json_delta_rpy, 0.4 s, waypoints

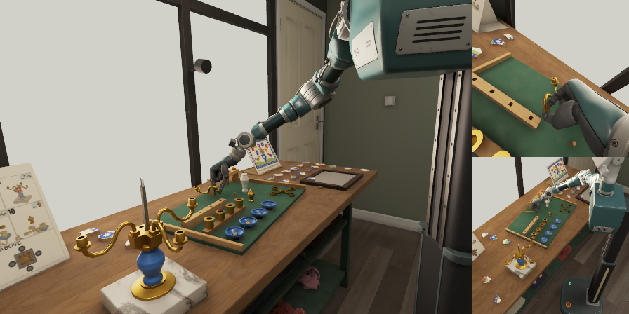R 515 -413 82, 4 31 -95, 98 -19 -2, 2, tips 17 35 124, 17 58 126, 7 45 62, -10 43 56, -22 42 51. Base. Camera 248 553 399, 19 -96 -19, -98 -18 -4

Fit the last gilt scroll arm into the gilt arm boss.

{"arm": {"position": {"x": -7.5, "y": 12.9, "z": 5.7}, "rotation": {"roll": 16.7, "pitch": -1.9, "yaw": -5.0}, "grip": 0.00, "thumb": {"thumb_x": 0.6, "thumb_y": 18.9, "thumb_z": -7.0}, "index": {"index_x": 3.1, "index_y": -21.7, "index_z": -8.9}, "middle": {"middle_x": 0.0, "middle_y": -0.8, "middle_z": 0.4}, "ring": {"ring_x": -0.2, "ring_y": 0.2, "ring_z": -0.2}, "little": {"little_x": 0.4, "little_y": 0.0, "little_z": -0.1}}, "base": {"forward": 0.0, "left": -0.1, "turn_left": 0.0}}
